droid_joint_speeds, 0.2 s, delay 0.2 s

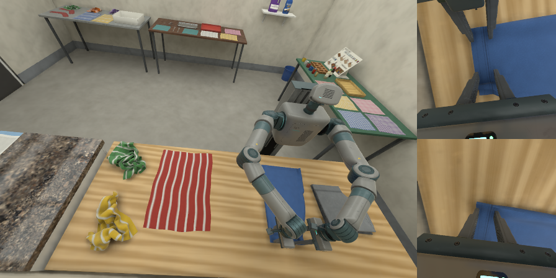R joints 99 33 -102 68 -74 81 -56, 747 -246 824, 0 14 -99, -100 0 0, 40. L joints 100 -8 -109 41 122 -74 -46, 746 -137 833, 0 -24 -97, -100 1 0, 39. Torso joints 532. Base. Camera 885 -700 1752, -63 5 -77, -5 99 11

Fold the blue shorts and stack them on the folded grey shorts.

[0.00, 0.00, 0.00, 0.00, 0.00, 0.00, 0.00, 0.69, -0.01, 0.08, 0.01, 0.11, -0.04, 0.03, 0.02, 0.69, 0.000, 0.000, 0.000, 0.00]
